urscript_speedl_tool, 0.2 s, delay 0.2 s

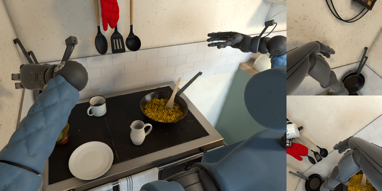R 311 311 769, -98 20 -5, -3 9 100, 96, tips 17 -13 122, 29 106 124, 6 107 125, -18 107 121. L -294 325 501, -21 59 78, 98 11 18, 96, tips 17 13 122, 29 -106 123, 6 -107 125, -18 -107 121. Camera 803, 2 62 78, 100 -3 0

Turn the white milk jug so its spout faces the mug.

speedl(in_tool([0.000, 0.000, 0.000, 0.00, 0.00, 0.00]), a=5) # right
rq_move(0) # right
set_thumb([0.000, 0.000, 0.000]) # right
set_index([0.000, 0.000, 0.000]) # right
set_middle([0.000, 0.000, 0.000]) # right
set_ring([0.000, 0.000, 0.000]) # right
speedl(in_tool([-0.174, 0.020, 0.167, -0.09, -0.22, 0.12]), a=5) # left
rq_move(0) # left
set_thumb([0.000, 0.000, 0.000]) # left
set_index([0.000, 0.000, 0.000]) # left
set_middle([0.000, 0.000, 0.000]) # left
set_ring([0.000, 0.000, 0.000]) # left
